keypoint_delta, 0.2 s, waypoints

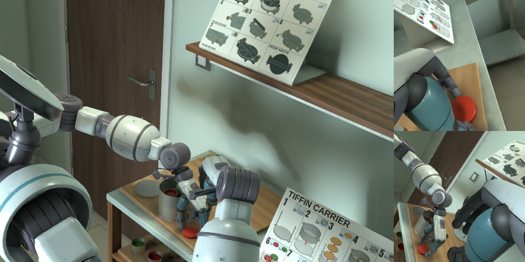R 88 851 1270, -6 91 42, -12 -42 90, 33, tips 22 31 153, 34 84 154, 9 85 154. L 61 1187 1545, -7 99 -12, -83 1 56, 31, tips 21 -21 153, 22 -91 155, 9 -54 84. Base. Camera 2075, 3 47 88, 100 -7 0

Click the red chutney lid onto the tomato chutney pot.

R501500500499502496498498504t500500500i500500500m500501500 L500498501513500489487500507t501494500i500503499m500500500 B500500500
